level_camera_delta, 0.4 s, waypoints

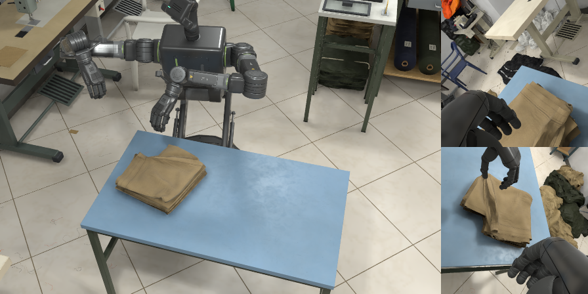R -519 1243 1622, -14 98 16, 62 21 -76, 34, tips 15 22 124, 21 72 125, 4 71 125, -13 72 122, -27 74 109. L -255 1341 1519, -3 100 -7, 63 7 77, 40, tips 15 -20 124, 21 -75 125, 4 -75 125, -13 -75 122, -28 -77 110. Base. Camera 1565, -1 70 72, 100 1 0

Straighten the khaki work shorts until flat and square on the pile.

R500500500t500499500i500499500m500500500r500500500l500500500 L409561468487471511503t500503500i500498500m500498500r500499500l501498500 B500500500
